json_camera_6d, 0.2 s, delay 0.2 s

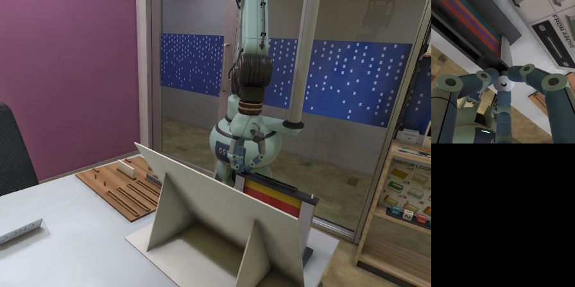R 75 61 706, -7 94 35, -93 -19 33, 17, tips 0 -14 146, 15 6 146, -16 11 147. Base. Camera 491, 7 -94 -34
{"arm": {"position": [0.075, 0.061, 0.706], "rotation": [-0.371, 0.297, -0.880, -0.926, -0.193, 0.325], "gripper": 0.017, "thumb": [0.000, -0.014, 0.146], "index": [0.015, 0.006, 0.146], "middle": [-0.016, 0.011, 0.147]}, "base": [0.000, 0.000, 0.000]}

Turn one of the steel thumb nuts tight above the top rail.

{"arm": {"position": [0.075, 0.059, 0.706], "rotation": [-0.380, 0.294, -0.877, -0.922, -0.195, 0.334], "gripper": 0.019, "thumb": [0.000, -0.017, 0.146], "index": [0.017, 0.006, 0.146], "middle": [-0.018, 0.012, 0.147]}, "base": [0.000, 0.000, 0.000]}
